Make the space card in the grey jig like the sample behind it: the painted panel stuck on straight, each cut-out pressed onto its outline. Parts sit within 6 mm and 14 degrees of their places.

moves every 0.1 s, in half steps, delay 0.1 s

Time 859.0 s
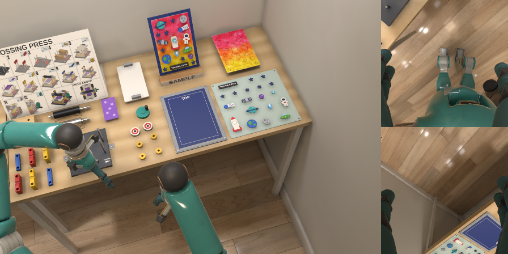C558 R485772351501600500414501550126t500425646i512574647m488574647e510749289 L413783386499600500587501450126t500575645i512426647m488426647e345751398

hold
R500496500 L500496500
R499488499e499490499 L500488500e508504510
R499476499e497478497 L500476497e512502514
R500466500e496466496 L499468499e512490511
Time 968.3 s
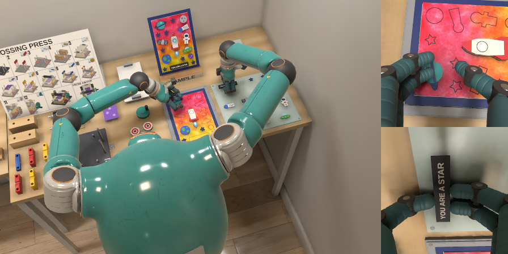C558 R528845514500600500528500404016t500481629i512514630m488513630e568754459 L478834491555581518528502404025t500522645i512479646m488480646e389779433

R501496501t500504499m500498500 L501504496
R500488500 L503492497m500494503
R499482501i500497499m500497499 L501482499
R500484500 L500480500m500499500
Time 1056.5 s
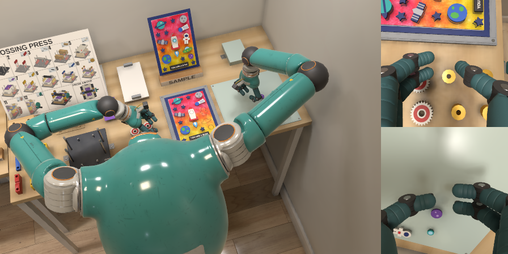C558 R551832493502600497438503578019t500481630i512517630m488517630e586737440 L455826458555582516528500404026t500522645i512479646m488478647e355774417

R596512534503536500500 L570524536
R596512534503534500500 L571524538
R584510530504530501500e497506506 L562522532
R561508523503524500500e495506509 L546516523
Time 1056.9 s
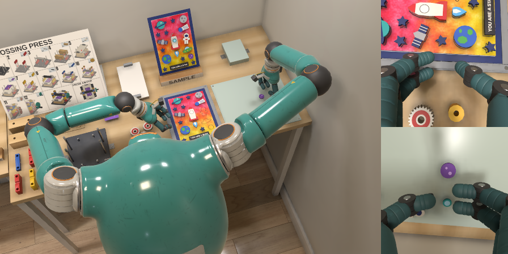C558 R572835501500600498461502592019t500481630i512517630m488517630e588739438 L469830465555582516528500404026t500522645i512479646m488478647e369779425

R536504514503514500500 L526508516
R516504503 L510504507
hold
hold
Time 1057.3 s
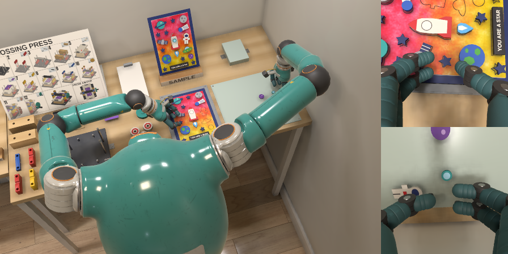C558 R581836504500600500472500596019t500481630i512517630m488517630e588740439 L476833469555582516528500404026t500522645i512479646m488478647e376780428

hold
L500500500499500499500
R496508499 L508498494
R484522497 L525494482
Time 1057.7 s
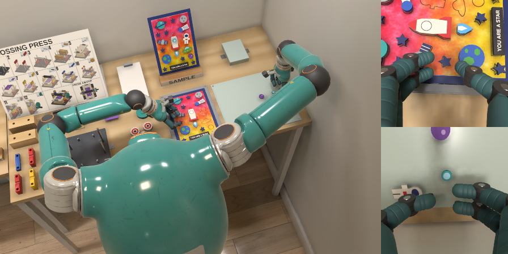C558 R581836504500600500472500596019t500481630i512517630m488517630e588740439 L476833468555582516528500404026t500522645i512479646m488478647e376780428

R478534494 L530496476
R480534495 L523508483
R489528498 L511516491
R494522497 L504516496
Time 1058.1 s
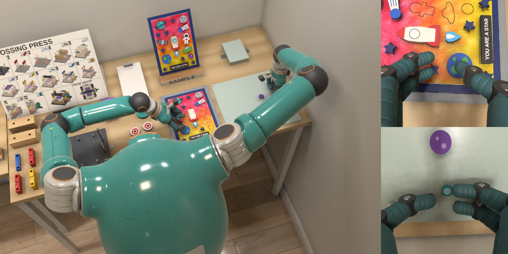C558 R577842504500600500471500596019t500481630i512517630m488517630e587742441 L481833465555582516528500404026t500522645i512479646m488478647e379781429

R499514499 L501512499
R500508500 L500512500
R501508501 L499512499
hold
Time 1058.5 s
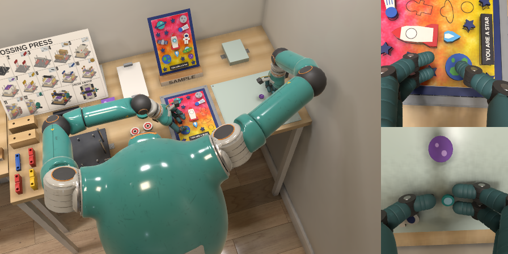C558 R576845503500600500472500596019t500482629i512517630m488517630e586744441 L482834465555582516528500404026t500522645i512479646m488479646e379782428

Rt500500501
Ri500501501
hold
Rt500505501i500496501m500496501 Lm500500502
hold
Ri500496501m500496501
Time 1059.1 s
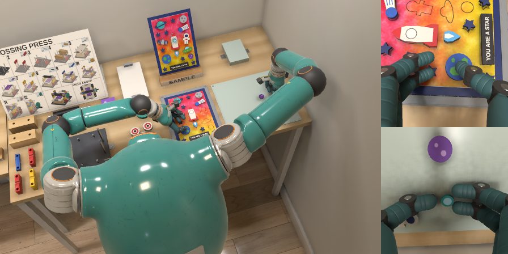C558 R576845503500600500472500596015t500484629i512515630m488516630e586744442 L482834465555582517528501404026t500522645i512479646m488479646e379783428

Rt500503500i500495500m500495500 Lm500499502
R501506499m500495500 L500512497
Rt500498500i500496500m500500501
Rt500497501i500496501
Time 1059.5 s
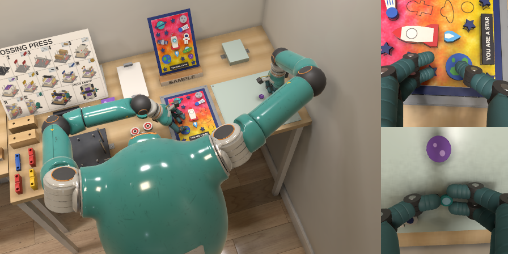C558 R576845504500600501472499596007t500487629i512510630m488511630e586744442 L481834465555582517528501404026t500522645i512479646m488479646e379782428

Ri500496501 Lm500498502
Ri500496501m500502501
Rt500501500i500501500m500499500
Rt500503499i500500499m500498499
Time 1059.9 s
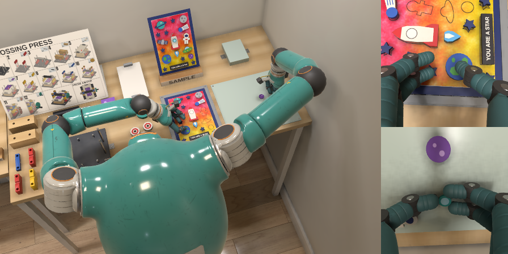C558 R576845504500600501472499596007t500485629i512506630m488512630e586744442 L481834465555582517528501404026t500522645i512479646m488479647e379782428

Rt500504499i500499499m500497499
R501502499 L501508499
R501496499 L501500499
R501490499i500498499m500497499 L501490499m500497501
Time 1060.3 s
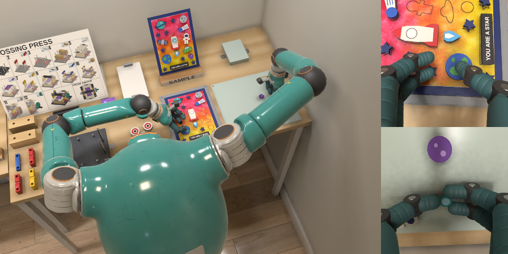C558 R576845503500600500472500596005t500487628i512507630m488511630e586744442 L481834465555582517528501404026t500522645i512479646m488479647e379782428

R501482501 L500480500
R499482501 L500478500m500500499
Lm500501499
Lm500502499
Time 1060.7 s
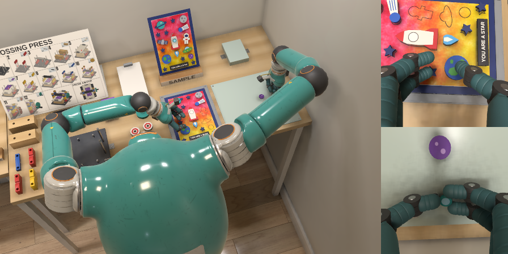C558 R576842503500600501471499596005t500487629i512507629m488511630e587743440 L482831464555582516528500404027t500522645i512479646m488477647e379780429

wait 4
R501502499
hold
L500500500
Rt500503499i500498500m500496499
hold
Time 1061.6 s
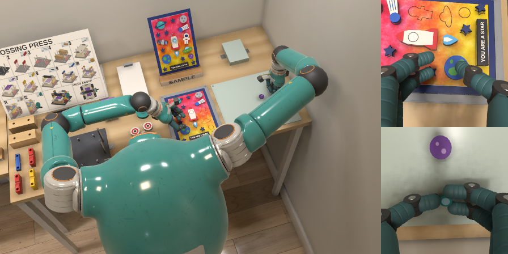C558 R577842503500600500472500596005t500487629i512507629m488511630e587742440 L482831464555582516528500404026t500522645i512479646m488479647e379780429

R499498499 L497500500
R491478498 L485496502
R480458495 L471492506
R451454485 L454486506
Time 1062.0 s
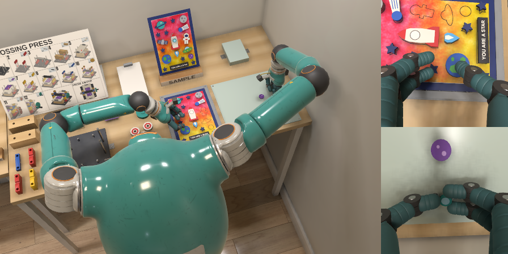C558 R575839503500600500472500596005t500487629i512506630m488510631e587742440 L480830465555582516528500404026t500522645i512479646m488479647e378780429

R421464477 L442484507
R405480473 L438482509
R401494472497502500500m500497499e487488515 L441482509500500500500
R398500472 L452486508
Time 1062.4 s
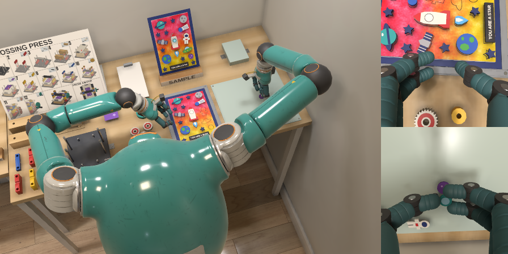C558 R559832498500600500472500596005t500487629i512506630m488510631e588737438 L467826466555582516528500404026t500522645i512479646m488479647e369777425

R397502471 L466490504
R398504470 L482496502
R397500471
R397500471
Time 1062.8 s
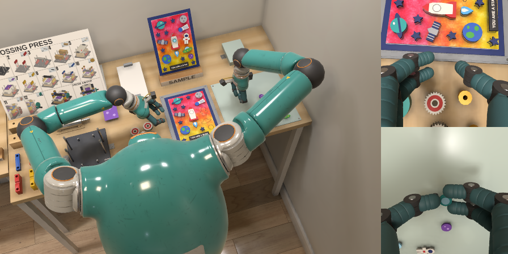C558 R537832492501600500472500596005t500487629i512506630m488510631e584737443 L461824467555582516528500404026t500522645i512479646m488479647e363774423

R399502471
R398504470e454508545
R397504471
R397504471
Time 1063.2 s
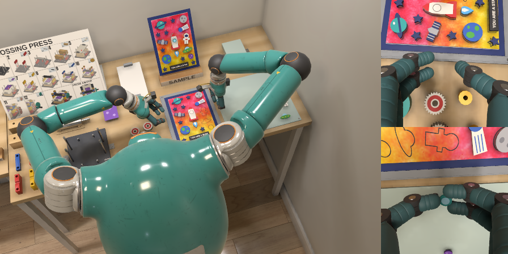C558 R515832485501600500472500596005t500487629i512506630m488510631e575740452 L461824467555582516528500404026t500522645i512479646m488479647e363774423

R402504474
R421504477
R447502484
R473502491
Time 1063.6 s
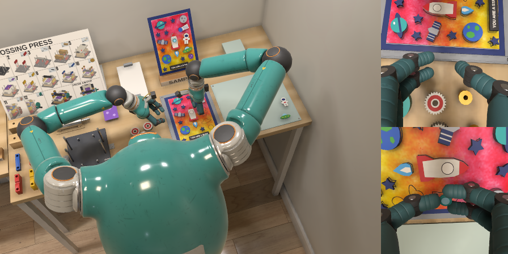C558 R496833480501600500472500596005t500487629i512506630m488510631e563743462 L461824467555582516528500404026t500522645i512479646m488479647e363774423

hold
hold
hold
hold
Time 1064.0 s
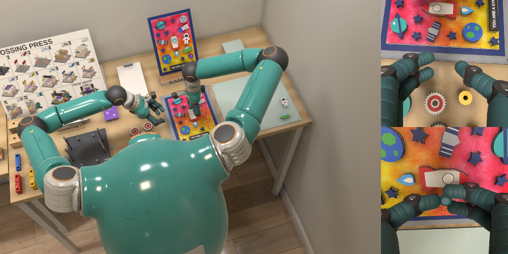C558 R494833479501600500472500596005t500487629i512506630m488510631e560744463 L461824467555582516528500404026t500522645i512479646m488479647e363774423

R497508500
R492514500
R489518501e485506508
R489518501
R489518501
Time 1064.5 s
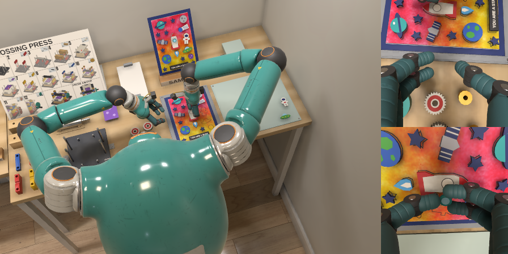C558 R493836479501600500472501596005t500487629i512506630m488510631e559745464 L461824467555582516528500404026t500522645i512479646m488479647e363774423

R490520499
R494516500
R497510500
R500504500
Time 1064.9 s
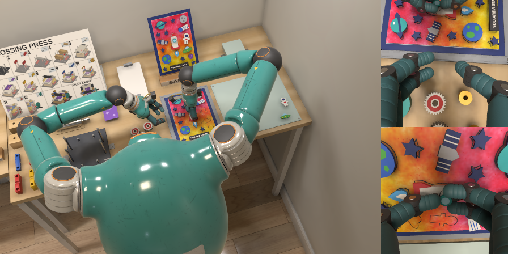C558 R491840479501600500472500596005t500487629i512506630m488510631e556747465 L461824467555582516528500404026t500522645i512479646m488479647e363774423

hold
hold
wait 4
Rt500501499i500499500m500498499
Rt500501500i500499500m500499500
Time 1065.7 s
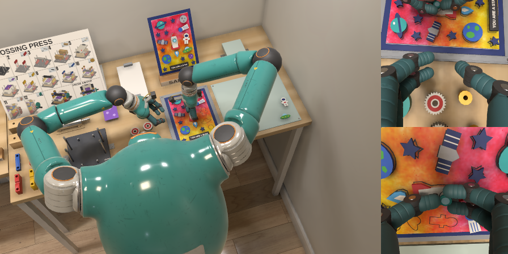C558 R491840479501600500472500596005t500487629i512506630m488510631e556748465 L461824467555582516528500404026t500522645i512479646m488479647e363774423

Rt500498500i500502500m500502500
Rt500497500i500503500m500503500
Rt500496500i500505500m500504500
Rt500492500i500512500m500508500
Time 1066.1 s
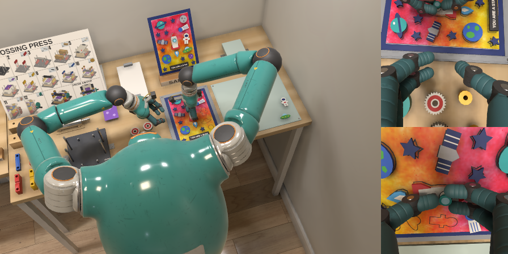C558 R491840479501600500472500596009t500484629i512508630m488512631e556748465 L461824467555582516528500404026t500522645i512479646m488479647e363774423

Rt500486501i500517500m500515500
Rt500484501i500520500m500517499
Rt500489500
Ri500509500
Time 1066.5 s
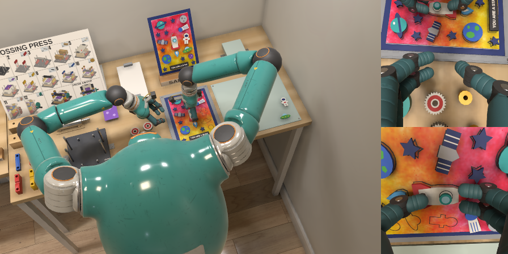C558 R491840479501600500472500596040t500470630i512526631m488527631e556748465 L461824467555582516528500404026t500522645i512479646m488479647e363774423

Rm500503500
hold
R500492500
R500482500
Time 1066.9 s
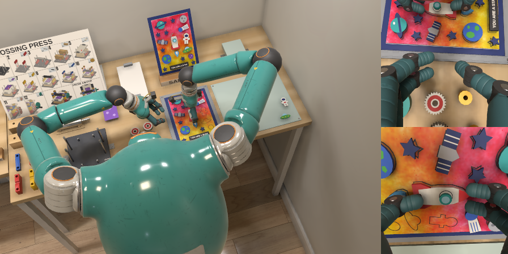C558 R491840479501600500472500596048t500467630i512532631m488532630e556748465 L461824467555582516528500404026t500522645i512479646m488479647e363774423

R510472501
R527466503
R553468507
R581480512
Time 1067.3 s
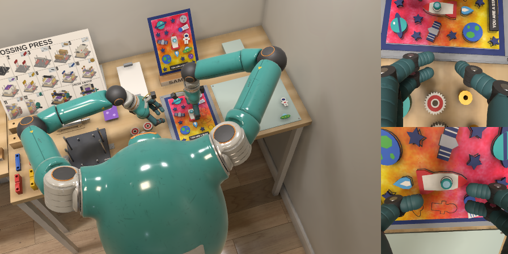C558 R494834480501600500472500596048t500467630i512532631m488532630e559745463 L461824467555582516528500404026t500522645i512479646m488479647e363774423

R600492512e570476453
R605498512e567476447
R607498513
R607498513
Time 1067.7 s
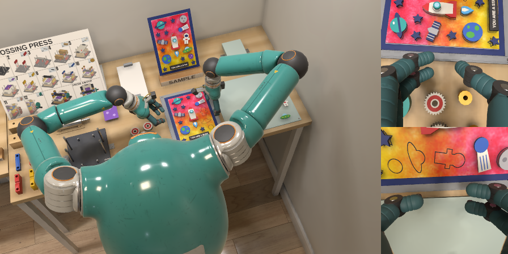C558 R515832482500600500472500596048t500467630i512532631m488532630e574740454 L461824467555582516528500404026t500522645i512479646m488479647e363774423

R607502513
R607500513
R607500513
R605500512
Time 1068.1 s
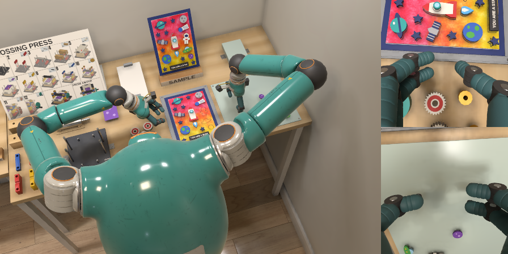C558 R538832485500600499472500596048t500467630i512532631m488532630e585737442 L461824467555582516528500404026t500522645i512479646m488479647e363774422

R607500513 L510502504
R605502515 L528506514
R607506513 L548512525
R605508512 L567518534
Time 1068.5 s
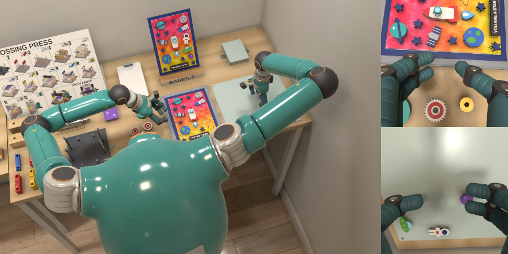C558 R561832488500600499472501596048t500467630i512532631m488532630e591734433 L465825469555582516528500404026t500522645i512479646m488479647e366775424

R605510512501500499500 L577522537
R605512515 L578520539
R593510511 L570516533
R568508508e500502506 L552514526
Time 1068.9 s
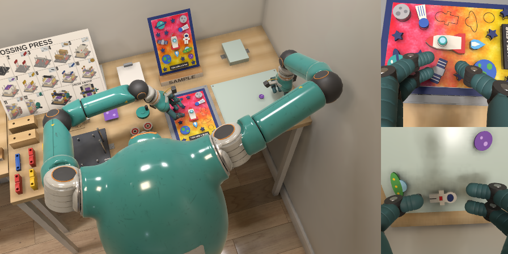C558 R584835491500600500473500596048t500467630i512532631m488532630e593735429 L481829477555582515528499404026t500522645i512479646m488479647e381777431

R541504505 L532508515
R516500503
hold
hold
